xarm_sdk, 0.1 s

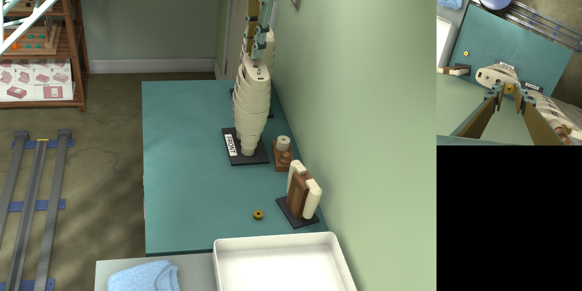R 1037 -109 339, 0 0 -100, 40 92 0, 26. Base. Camera 86 -809 1010, 57 48 -66, 68 -73 7
arm.set_servo_cartesian([1036.7, -109.1, 338.6, -179.9, -0.1, 156.3])
arm.set_gripper_position(124)
base.move(0.0, 0.0, 0.0)

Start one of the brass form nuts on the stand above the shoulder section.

arm.set_servo_cartesian([1036.7, -109.1, 334.6, -179.9, -0.1, 156.3])
arm.set_gripper_position(51)
base.move(0.1, 0.0, 0.0)
